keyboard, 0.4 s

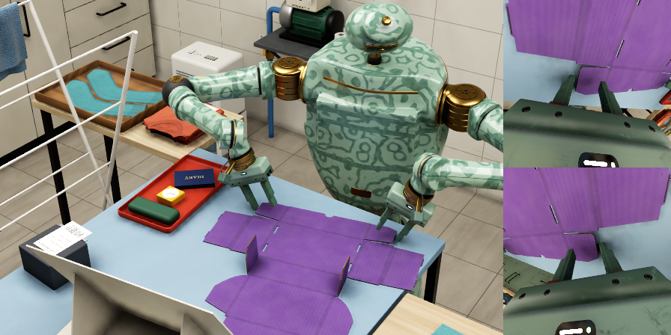R 2 1161 1643, 38 91 -14, -85 40 34, 46. L 311 1161 1516, -38 91 15, -85 -41 33, 45. Base. Camera 1186, -1 54 84, 100 2 0

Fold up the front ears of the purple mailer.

R> d9 r17 s4 k4 l10 x1 L> a10 r17 w3 i4 j10 x1
